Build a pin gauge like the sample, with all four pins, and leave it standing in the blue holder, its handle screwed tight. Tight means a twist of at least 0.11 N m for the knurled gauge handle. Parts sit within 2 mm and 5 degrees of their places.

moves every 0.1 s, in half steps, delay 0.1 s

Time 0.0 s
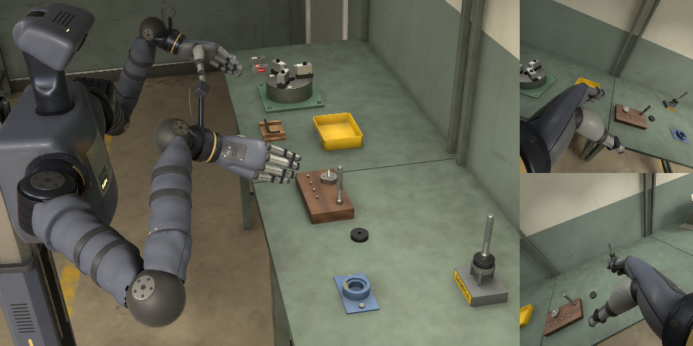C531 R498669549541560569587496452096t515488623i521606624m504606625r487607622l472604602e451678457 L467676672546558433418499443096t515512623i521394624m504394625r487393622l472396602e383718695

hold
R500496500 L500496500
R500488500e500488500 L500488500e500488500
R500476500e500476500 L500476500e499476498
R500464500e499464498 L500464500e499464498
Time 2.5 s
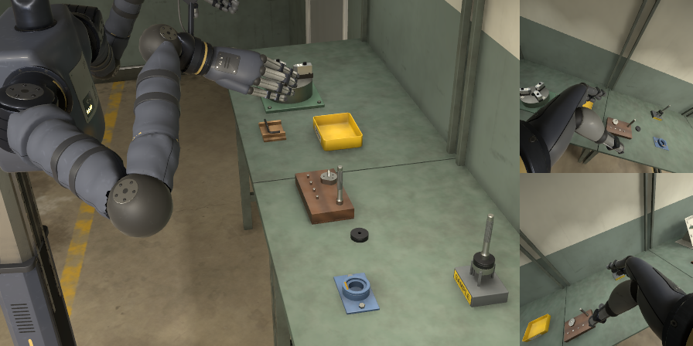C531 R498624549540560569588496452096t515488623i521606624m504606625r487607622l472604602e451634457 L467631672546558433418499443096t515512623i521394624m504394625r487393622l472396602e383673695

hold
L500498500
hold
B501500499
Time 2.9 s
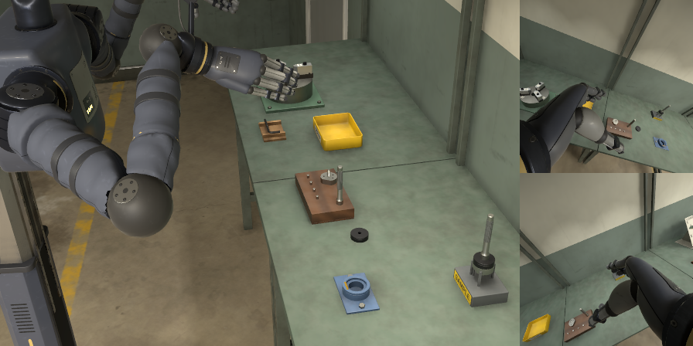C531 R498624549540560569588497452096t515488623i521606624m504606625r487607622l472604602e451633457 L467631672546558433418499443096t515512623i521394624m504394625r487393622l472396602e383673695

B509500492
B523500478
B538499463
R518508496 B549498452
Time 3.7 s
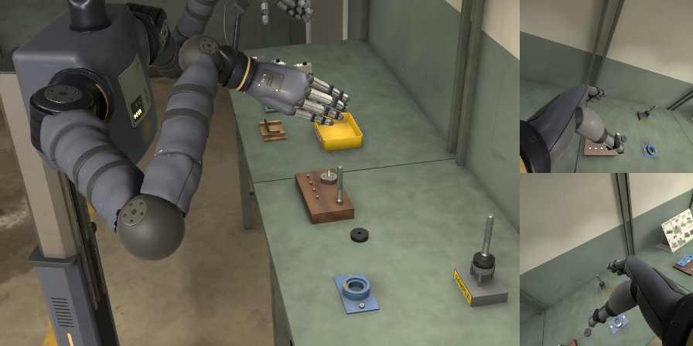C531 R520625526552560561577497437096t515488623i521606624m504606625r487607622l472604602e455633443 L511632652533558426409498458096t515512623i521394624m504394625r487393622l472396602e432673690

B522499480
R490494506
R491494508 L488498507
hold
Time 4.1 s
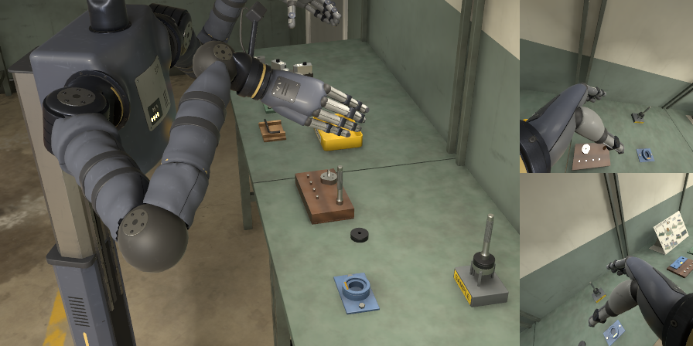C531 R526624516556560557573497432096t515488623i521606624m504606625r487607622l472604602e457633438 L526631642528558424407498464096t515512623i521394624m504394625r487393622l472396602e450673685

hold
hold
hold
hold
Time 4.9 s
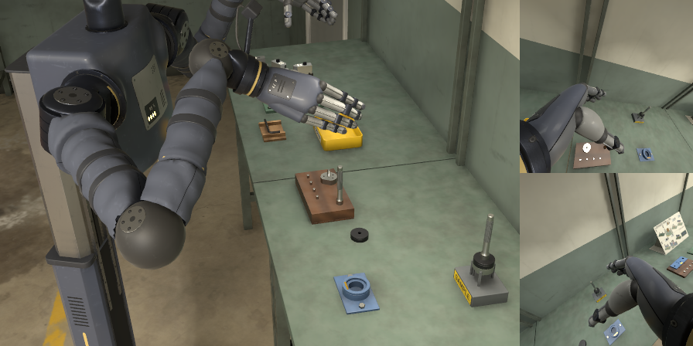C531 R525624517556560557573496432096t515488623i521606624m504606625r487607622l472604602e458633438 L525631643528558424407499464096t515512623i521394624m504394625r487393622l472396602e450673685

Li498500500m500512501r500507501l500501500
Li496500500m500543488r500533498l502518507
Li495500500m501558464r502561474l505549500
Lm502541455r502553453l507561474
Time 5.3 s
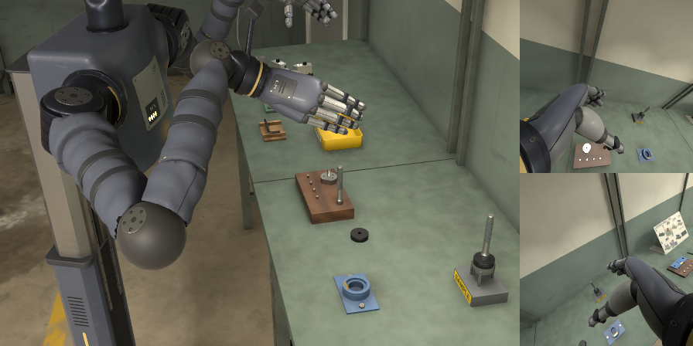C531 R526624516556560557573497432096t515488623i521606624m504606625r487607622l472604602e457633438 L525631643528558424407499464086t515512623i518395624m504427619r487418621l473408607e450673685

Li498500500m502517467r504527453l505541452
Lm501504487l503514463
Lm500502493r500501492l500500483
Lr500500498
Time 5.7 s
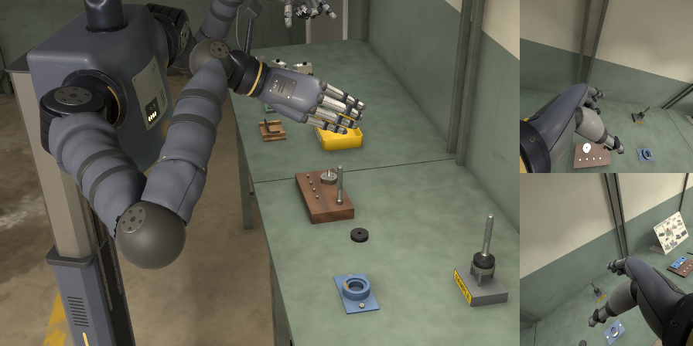C531 R525624517556560557573496432096t515488623i521606624m504606625r487607622l472604602e457633438 L525631643528558424407499464072t515512623i515395624m506456578r490460570l479462564e450673685

R499500487500504500500 L506512501t500493501i500507501m500500497r500499496l500499497
R497500457500512500500 L521534504t500488502i500511502
R497500427500520500500 L533558503501494502500t500487501i500513501r500500498
R495500407500524500500 L536576501506482506500t500488500i500513500
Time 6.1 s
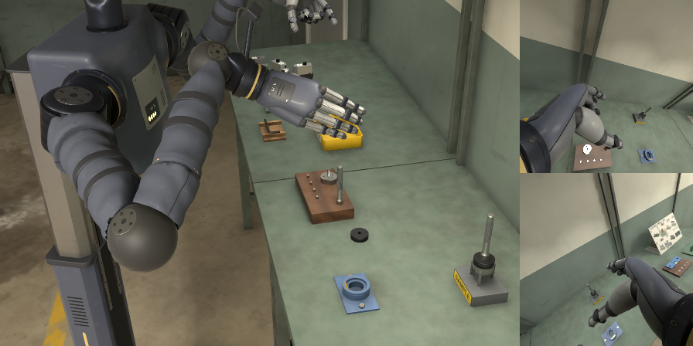C531 R525624511559560554569496428096t515488623i521606624m504606625r487607622l472604602e455633437 L528636644529558424407499464058t515503625i515404625m506457574r490459566l478461560e449675684

R491500398500526500500 L535584500508472509500t500490500i500511500
R486500396500528500500 L531588500511468510500t500489500i500512500
R482500406500526500500 L523592500511466510500t500488500i500512500
R484498421500522500500 L518596498510466508500t500490500i500512500
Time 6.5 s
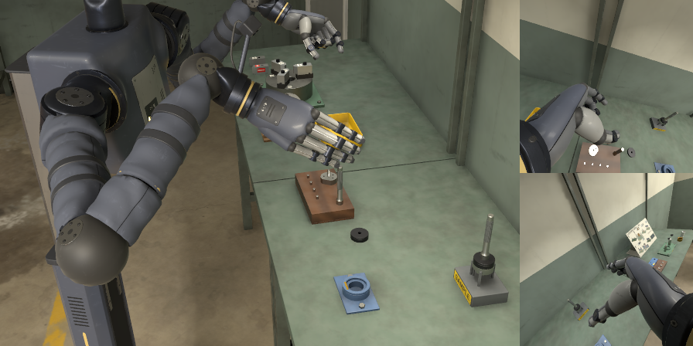C531 R523624488569560541554497416096t515488623i521606624m504606625r487607622l472604602e439632430 L536655644539565435416496446036t515489625i515420626m506457574r490460566l478461560e443680680

R490498445500516500500 L511596495508468509500t500491500i500512500
R496500474 L503596493509468511500t500491500i500505500
L498598492511468510500t500498500
L492596491511468510500t501492498i501511497m500500499r500500499l501500499
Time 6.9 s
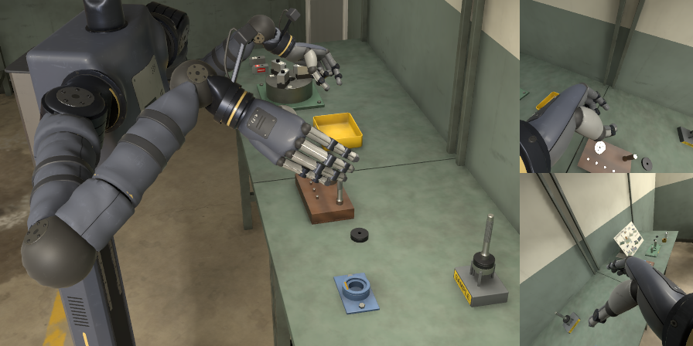C531 R521624479572560535546497411096t515488623i521606624m504606625r487607622l472604602e429631428 L538673644547571447429494429019t515478625i515432626m506457574r490460566l478461560e436687674

L487594490511468510500t500498500i500503500m500500501r500500499l501500500e474532455
L479594489511468510500t500492498i500506498m500500499l500500499e471530450
L473594486509468511500t501481495i502515495m500500497r500500497l500500498e469532442
L470590486509468511500t500498500i500501500m500499500r500500501l500500501e470530436
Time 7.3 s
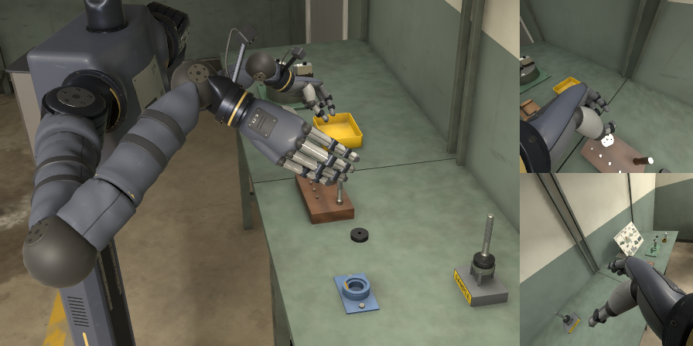C531 R522624479572560535546497411096t515488623i521606624m504606625r487607622l472604602e429631428 L535697642552579467451496413008t516470623i516439624m506457573r490460565l479461559e430694663

L471580487511468510500t499507502i498491503m500500502l500500501e477528436
L477562489511468510500i498488503m500500502r500500502e496526439
R500500500 L485540491508474509500e507520454
L495520496505486504500t500501500
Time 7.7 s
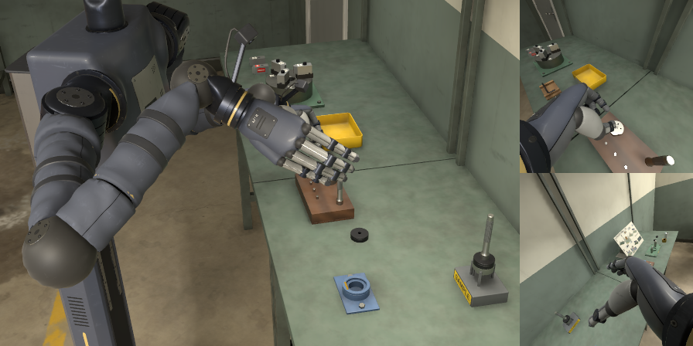C531 R521624479572560535546497411096t515488623i521606624m504606625r487607622l472604602e429631428 L529711640552583483470499405011t515471624i515435625m506456574r490460566l478461559e425700650

L498510501501496502500
hold
hold
L500500500
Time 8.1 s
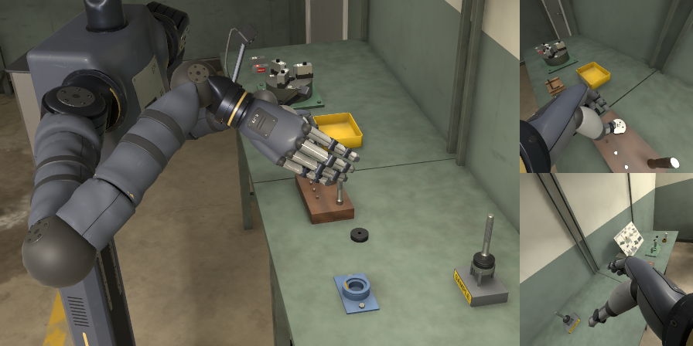C531 R521624479572560535546497411096t515488623i521606624m504606625r487607622l472604602e429631428 L528714640551585487476500403012t515472624i515434625m506456574r490460566l478461559e426701647

hold
hold
hold
hold
L512530497t500499500
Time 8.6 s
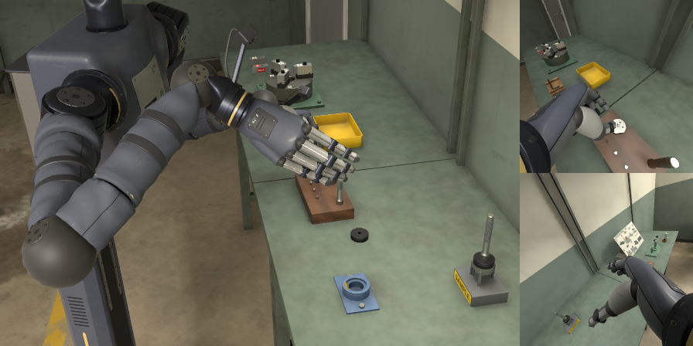C531 R521624479572560535546497411096t515488623i521606624m504606625r487607622l472604602e429631428 L528714639551585487476500403012t515472624i515434625m506456574r490460566l478461559e426701647

L526560493t501490498i501509498m500500499r500500499l501500499
L530574491t500497500i500502500m499500500r500499500l501500500e509506488
L526572493t501491498i501508498m500500499r500500499e509504492
L515556498t502481493i503518493m500500497r500500497l500500498e503504493
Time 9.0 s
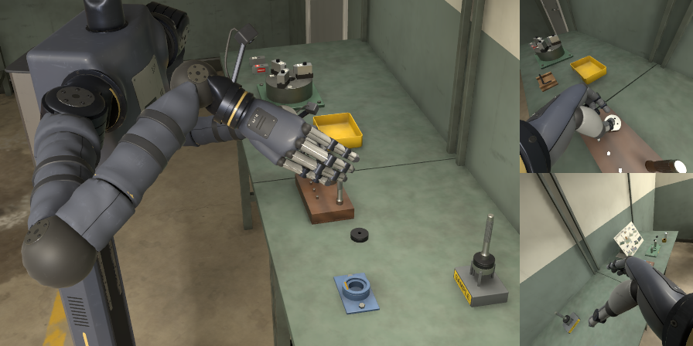C531 R521624478572560535546497411096t515488623i521606624m504606625r487607622l472604602e429631428 L533727638551585487476500403005t515467623i516438624m506456574r490460566l479461559e427702645

L503538498t500499500i500501500m501500500r500501500l499500500e497502495
L498518501t498510503i498490503m500500502r500500501l500500501
Lt498513504i498487505m500500502
Lt498509502i499493502
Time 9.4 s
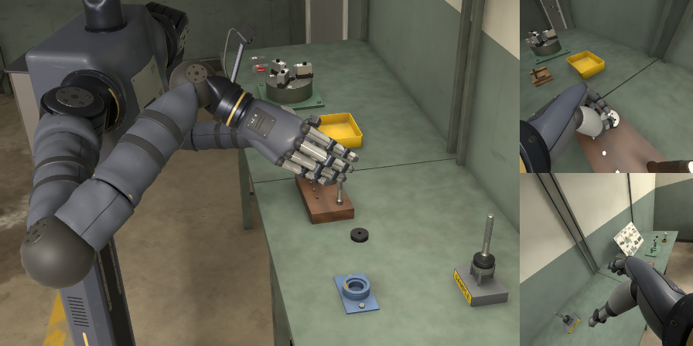C531 R521624478572560535546497411096t515488623i521606624m504606625r487607622l472604602e429631428 L534734638551585487476500403004t515466624i516439624m506456574r490460565l479461559e427702644

Lt500502500i500499500
hold
Lt500498500i500501500
Lt500499500
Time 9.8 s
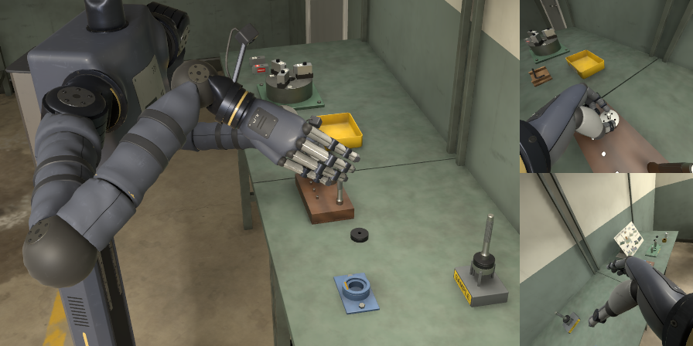C531 R522624479572560535546497411096t515488623i521606624m504606625r487607622l472604602e429631428 L535734638551585487476500403009t515471624i515436625m506456574r490460566l479461560e427702644

hold
Lt500496500i500505500
R500500500 L500500500t500495500i500506500
Lt500495500i501506500
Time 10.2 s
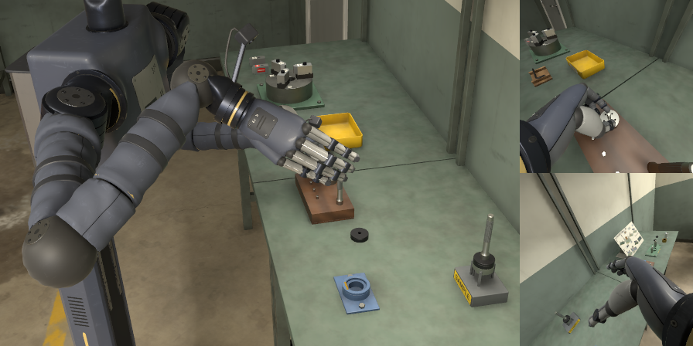C531 R522624479572560535546497411096t515488623i521606624m504606625r487607622l472604602e429631428 L535734638551585487476500403005t515468624i515439626m506456574r490460566l479461560e427702644

Lt500495500i501506500
Lt500495500i501506500
Lt500495500i500503500
Lt500497499i500505498
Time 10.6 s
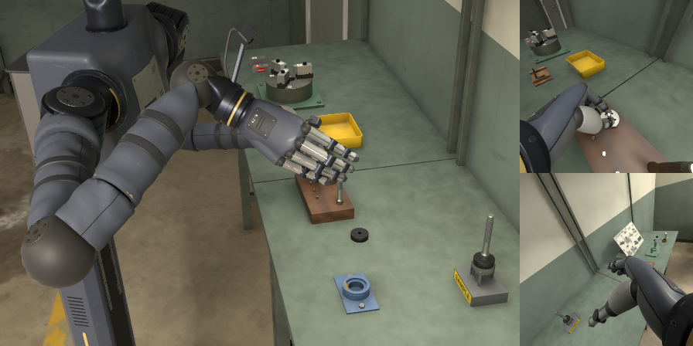C531 R521624479572560535546497411096t515488623i521606624m504606625r487607622l472604602e429631428 L535734638551585487476500403000t515463625i516444627m506456574r490460566l479461560e427702644

Lt501493497i502510496m500500498r500500498l500500499
Lt501489496i502514495m500500497r500500497l501500497
Lt501488496m500500497r500500497
Lm500500497r500500497l501499497
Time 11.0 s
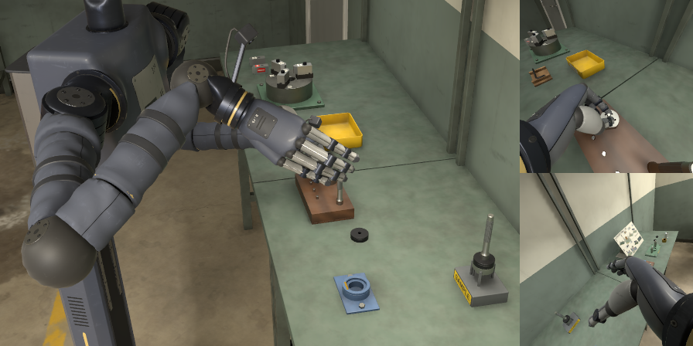C531 R521624479572560535546497411096t515488623i521606624m504606625r487607622l472604602e429631428 L535734638551585487476500403000t515463624i516445626m506456572r490460564l479461558e427702644

Li502512495m500500497r500500497
Lm500500497r500500497l500500498
Lm500500497r500500497l500500498
hold
L500496500i502511496m500500497r500499498l500499498
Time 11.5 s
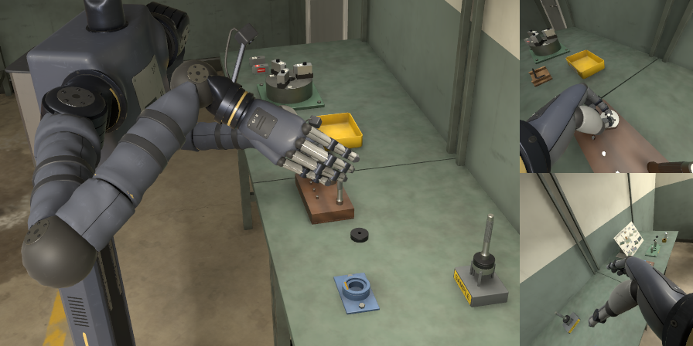C531 R521624479572560535546497411096t515488623i521606624m504606625r487607622l472604602e429631428 L535734638551585487476500403000t515463624i516446626m506456567r491460559l479460554e427702644

L500484500
L498470497t502488496m500500497r499499498l500499498
L481472481500508500500
L467480462500518500500
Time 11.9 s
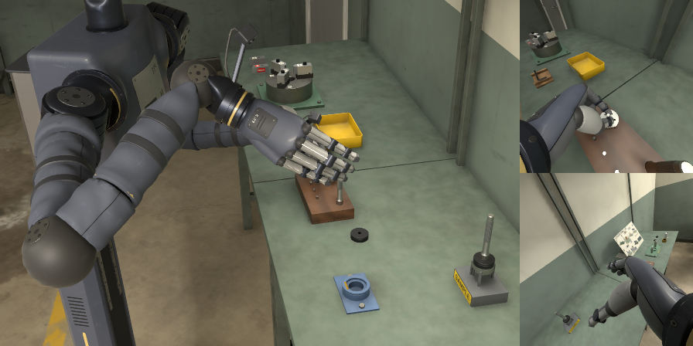C531 R522624479572560535546497411096t515488623i521606624m504606625r487607622l472604602e429631428 L534730637551585487476500403000t514462624i516446626m507456564r490459557l479459552e427703644

L461484440500522500500m500499499r500498499l500499499e466490509
L463486424500522500500e474494500
L471490415500522500500e484500489
L479492412500522500500e491504482
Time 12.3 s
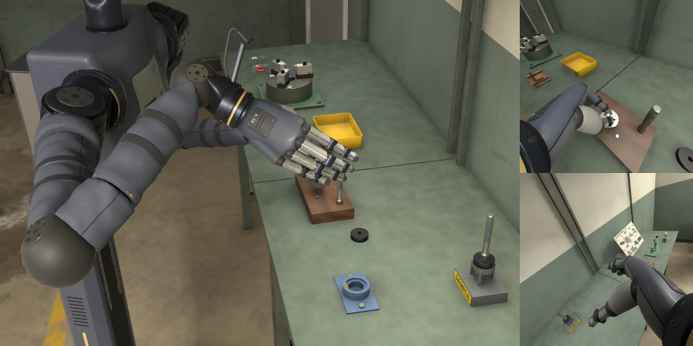C531 R521624479572560535546497411096t515488623i521606624m504606625r487607622l472604602e429631428 L526727623548585479461500408000t514462624i516446626m507455563r490457556l478458551e421701644

L487494410500522500500e501506478
L491494409500522500500e507508477
L494496410500522500500e524508490
L497496411500522500500e538510500
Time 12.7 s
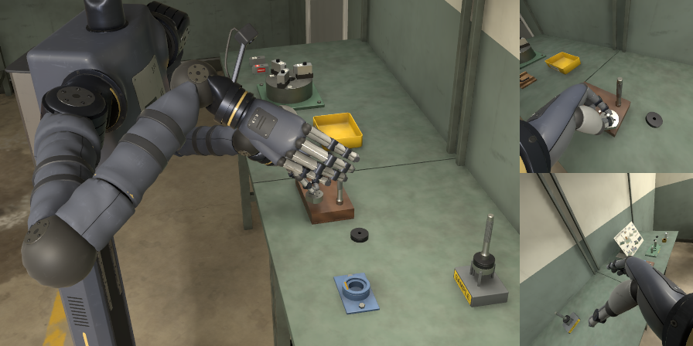C531 R521624479572560535546497411096t515488623i521606624m504606625r487607622l472604602e429631428 L523726606545585473448500415000t514462624i516446626m507455563r490457556l478458551e421702640

L501498410498522501500e539512490
L505500408498524501500e545512486
L507500409500524500500t504489496e554510488
L508502410500522500500e555510483
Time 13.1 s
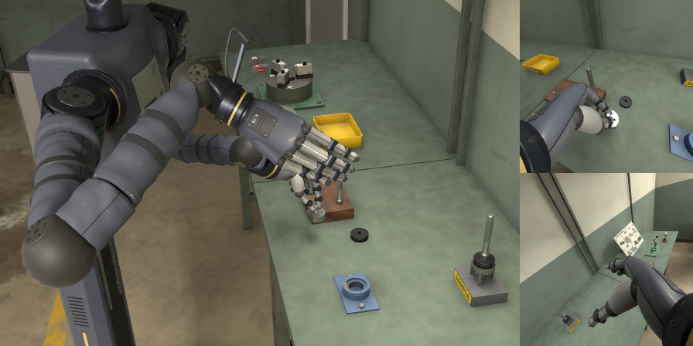C531 R521624479572560535546497411096t515488623i521606624m504606625r487607622l472604602e429631428 L523726583539585465433500426000t514462624i516446626m507455563r490457556l478458551e430705637

L513502410498522501500e565508484
L516502411498522501500e569504479
L522502414500522500500e576500482
L524504413498522501500e585494481
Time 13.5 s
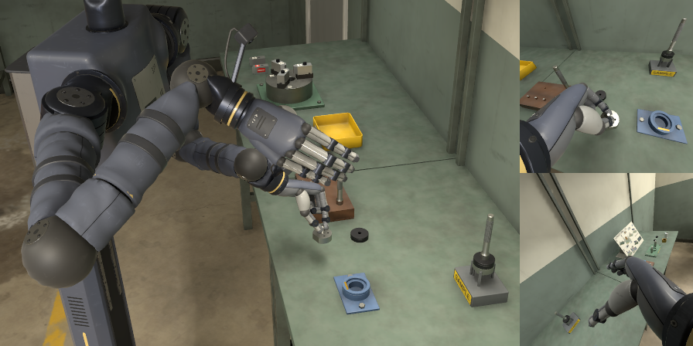C531 R521624479572560535546497411096t515488623i521606624m504606625r487607622l472604602e429631428 L526727564533585459422500437000t516462624i516446626m507455563r490457556l478458551e443706633

L530506416500522500500e584492477
L536506417500522500500e568492465
L543508422498522501500e557490458
L548508429498524501500
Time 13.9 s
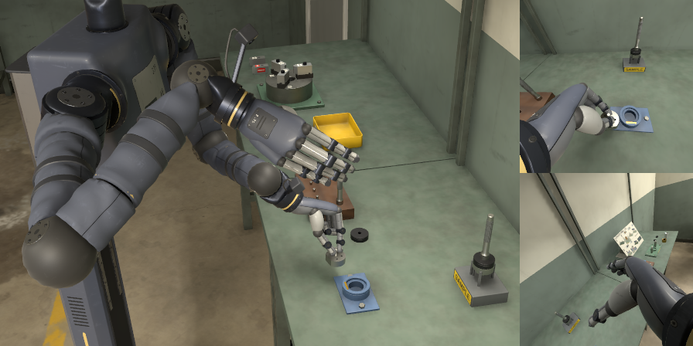C531 R521624479572560535546497411096t515488623i521606624m504606625r487607622l472604602e429631428 L532728545526585455413500451000t516462624i516446626m507455563r490457556l478458551e460705626

L545508447497522499500
L537506468497520499500
L520512487500514500500
L506516499
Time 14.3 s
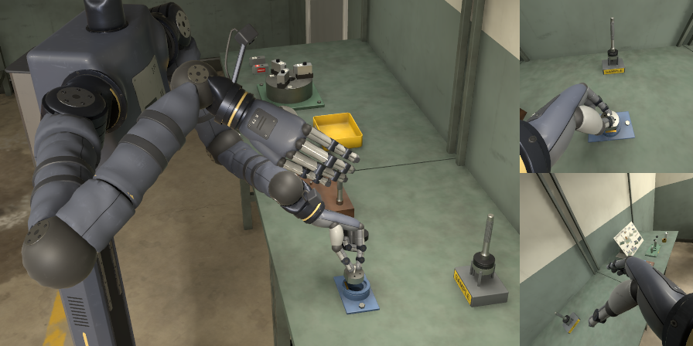C531 R522624478572560535546497411096t515488623i521606624m504606625r487607622l472604602e429631428 L541730535518585451406500465000t516462624i516446626m507455563r490457556l478458551e469702620

L499514503
L498508501
L500504500
L500500500
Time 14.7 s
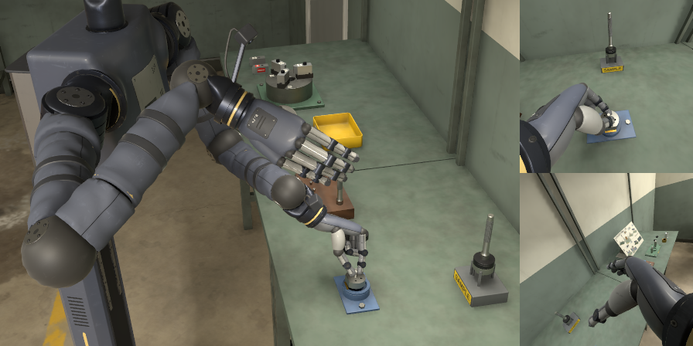C531 R521624479572560535546497411096t515488623i521606624m504606625r487607622l472604602e429631428 L541733535518585451406500466000t516462624i516446626m507455563r490457556l478458551e470702620

hold
hold
hold
L501502502503512493500
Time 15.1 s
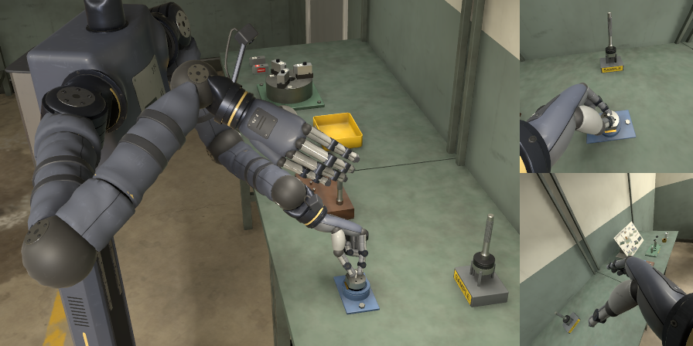C531 R521624479572560535546497411096t515488623i521606624m504606625r487607622l472604602e429631428 L541734535518585451406500466000t516462624i516446626m507455563r490457556l478458551e469702620

L503506501510522489500t501489496
L503504501506516491500
L501500502502506496500
hold
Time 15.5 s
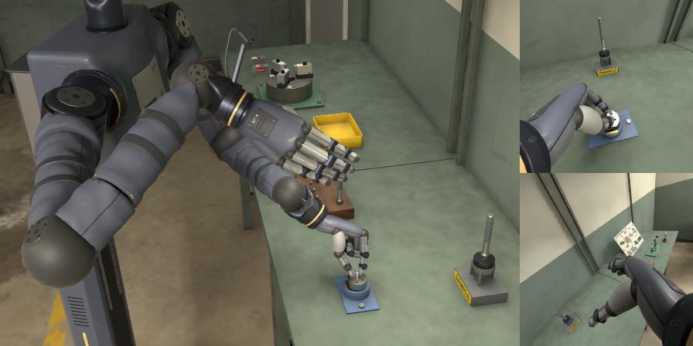C531 R522624479572560535546497411096t515488623i521606624m504606625r487607622l472604602e429631428 L542734535517586452403506476000t515462624i516446626m507455563r490457556l478458551e471701623

hold
hold
L500498500
L500498500498498501500
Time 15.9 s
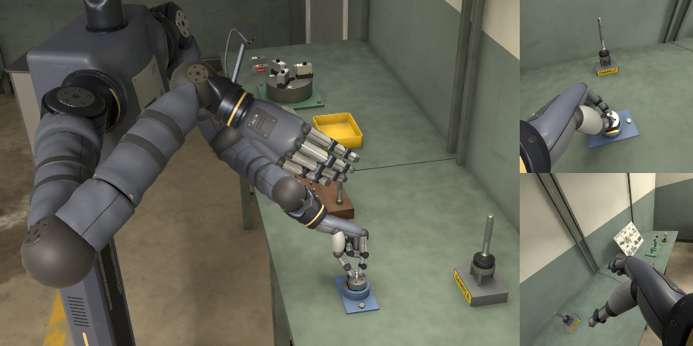C531 R521624478572560535546497411096t515488623i521606624m504606625r487607622l472604602e429631428 L541735535517586453403507476000t515462624i516446626m507455563r490457556l478458551e471701624

L500498500497494502500
L499498498494494501500e499500498
hold
hold
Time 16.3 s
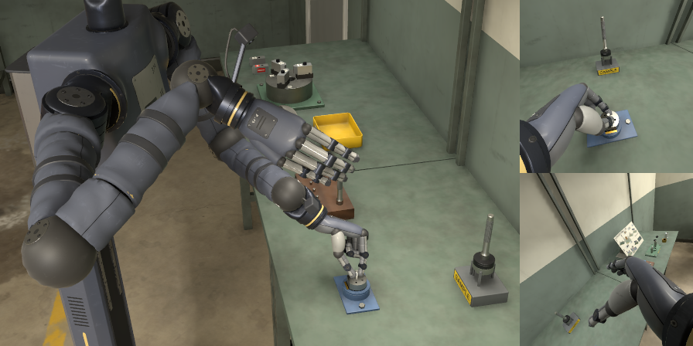C531 R521624478572560535546497411096t515488623i521606624m504606625r487607622l472604602e429631428 L541734534518585451404505473000t515462624i516446626m507455563r490457556l478458551e471702623

hold
L499498503503500501500
hold
hold
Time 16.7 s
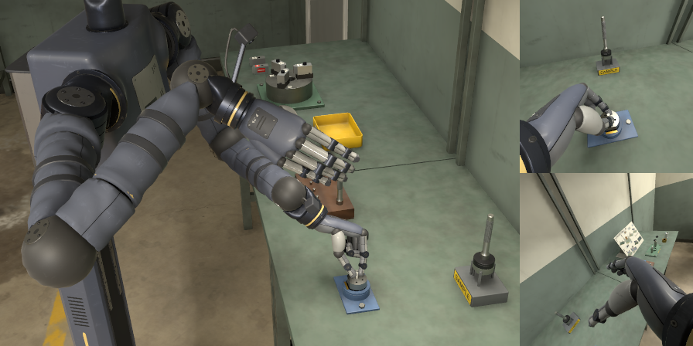C531 R521624479572560535546497411096t515488623i521606624m504606625r487607622l472604602e429631428 L541734535518585451404505473000t515462624i516446626m507455563r490457556l478458551e471701623

hold
L500502500
L500504500
L500506500
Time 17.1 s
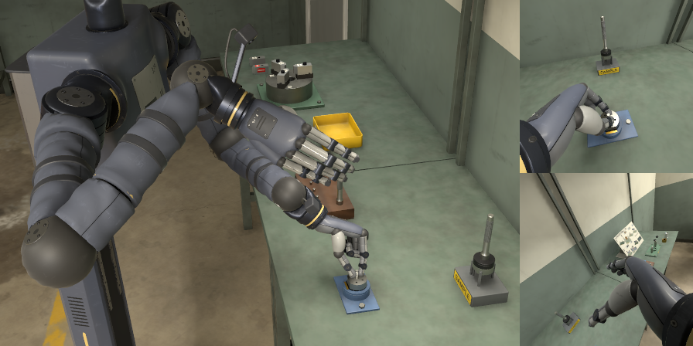C531 R521624478572560535546497411096t515488623i521606624m504606625r487607622l472604602e429631428 L541735535518586452404505473000t515462624i516446626m507455563r490457556l478458551e471701623

L498508501
L498508501
L500508500
hold
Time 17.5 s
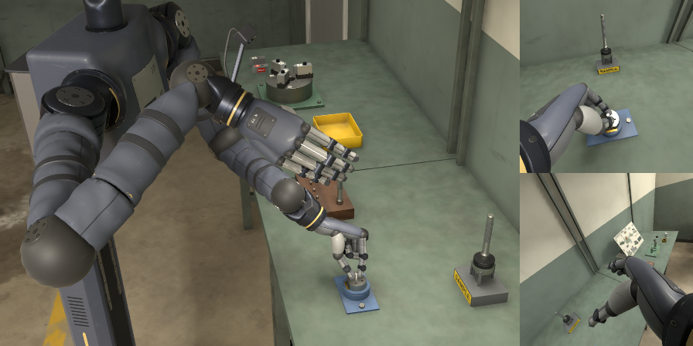C531 R521624479572560535546497411096t515488623i521606624m504606625r487607622l472604602e429631428 L541736535518586452404505473000t515463624i517446625m507455563r490457556l478458551e470702623

hold
Lt500493498i501507497
hold
Lt499505502i499499502m500501512r500503510l501503509
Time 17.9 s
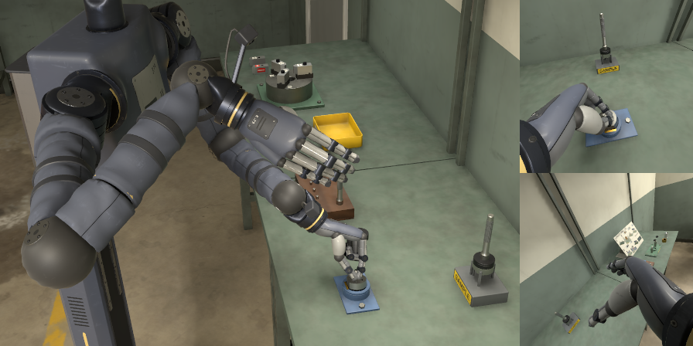C531 R521624478572560535546497411096t515488623i521606624m504606625r487607622l472604602e429631428 L541736534518586452404505473000t516459623i517451624m507455563r490457556l478458551e470702623

Lt499502501m500501511
Lt499499500i500500499m500500506r500501504l500501504
L501502502t500500499i500499499m500500502r500500502l500500501
Lt499504500i499493501l500500501
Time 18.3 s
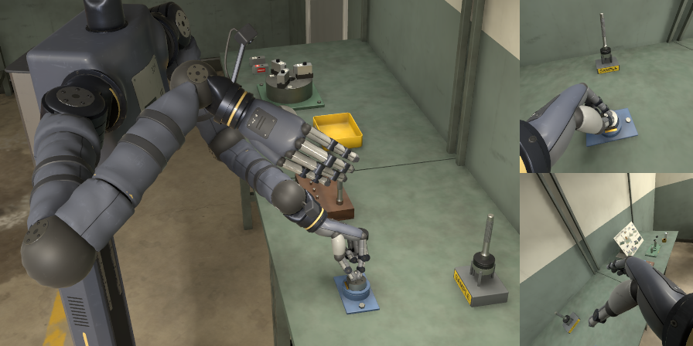C531 R521624478572560535546497411096t515488623i521606624m504606625r487607622l472604602e429631428 L541736534518586452404505473000t516461624i517450624m507456573r490460564l478461558e470702623

Lt499507500i498489501
Lt499507501i499490501
hold
Li500498500
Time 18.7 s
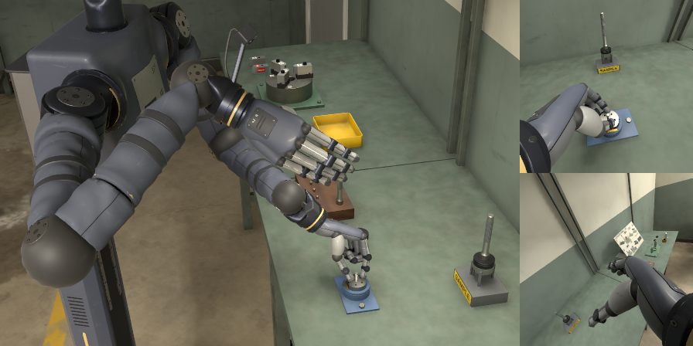C531 R521624479572560535546497411096t515488623i521606624m504606625r487607622l472604602e429631428 L541737535518586452404505473004t515467624i516440625m507456574r490460566l478461559e470702623

hold
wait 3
Lt500504501i499493502
Lt500517502i499479503
Lt500532501i499468501
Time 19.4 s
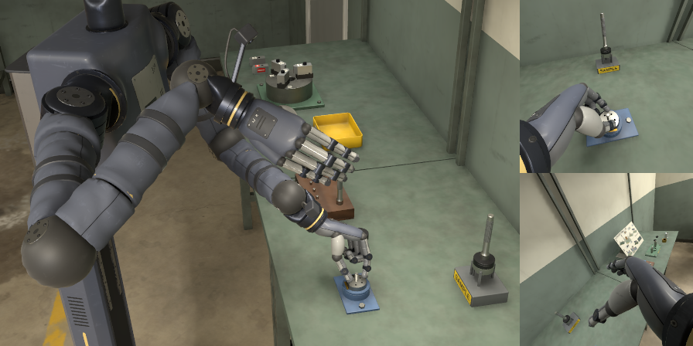C531 R521624479572560535546497411096t515488623i521606624m504606625r487607622l472604602e429631428 L541737535518586452404505473012t515472625i515433627m507456574r490460566l478461559e470702623

Lt500536497i500466496
Lt501525496
Lt500513497i501490497
hold
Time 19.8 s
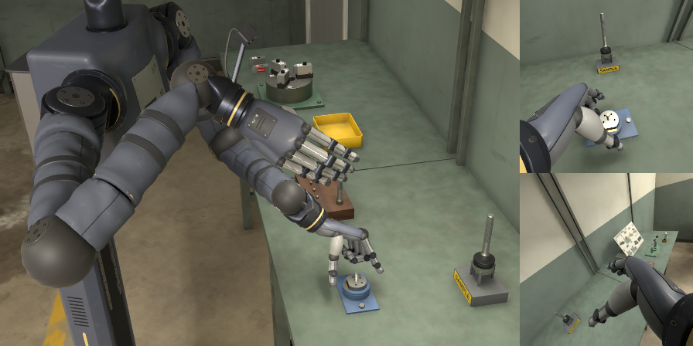C531 R521624478572560535546497411096t515488623i521606624m504606625r487607622l472604602e429631428 L541737535518586452404505473067t515509624i515399625m507456574r490460566l478461559e470702623

hold
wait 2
L500494500t500492502i500503501
L495490503500498500500t500484501i499512501
L475486517504494502500t500485500i499512501
